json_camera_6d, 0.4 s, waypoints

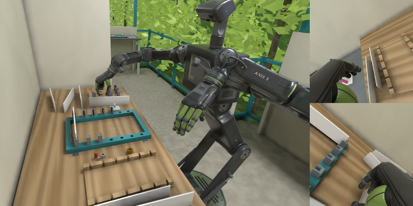R -311 -57 1191, -9 90 43, -92 8 -37, 16, tips 15 25 125, 15 69 126, 6 43 74, -10 40 66, -22 39 59. L 114 64 641, -6 90 43, 79 -22 57, 96, tips 15 12 123, 21 -106 124, 4 -106 125, -13 -107 122, -28 -104 102. Base. Camera 1434, 7 -90 -43
{"right": {"position": [-0.311, -0.057, 1.191], "rotation": [0.370, 0.429, -0.824, -0.924, 0.081, -0.373], "gripper": 0.016, "thumb": [0.015, 0.025, 0.125], "index": [0.015, 0.069, 0.126], "middle": [0.006, 0.043, 0.074], "ring": [-0.010, 0.040, 0.066], "little": [-0.022, 0.039, 0.059]}, "left": {"position": [0.114, 0.064, 0.641], "rotation": [-0.604, -0.375, 0.703, 0.795, -0.222, 0.565], "gripper": 0.096, "thumb": [0.015, 0.012, 0.123], "index": [0.021, -0.106, 0.124], "middle": [0.004, -0.106, 0.125], "ring": [-0.013, -0.107, 0.122], "little": [-0.028, -0.104, 0.102]}, "base": [0.000, 0.000, 0.000]}

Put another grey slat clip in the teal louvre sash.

{"right": {"position": [-0.401, -0.096, 1.299], "rotation": [0.387, 0.428, -0.817, -0.920, 0.115, -0.376], "gripper": 0.015, "thumb": [0.015, 0.025, 0.125], "index": [0.015, 0.069, 0.126], "middle": [0.006, 0.044, 0.074], "ring": [-0.010, 0.040, 0.066], "little": [-0.021, 0.040, 0.059]}, "left": {"position": [0.113, 0.064, 0.641], "rotation": [-0.605, -0.375, 0.703, 0.795, -0.221, 0.566], "gripper": 0.096, "thumb": [0.015, 0.012, 0.123], "index": [0.021, -0.106, 0.124], "middle": [0.004, -0.106, 0.125], "ring": [-0.013, -0.107, 0.122], "little": [-0.028, -0.104, 0.102]}, "base": [0.000, 0.000, 0.000]}
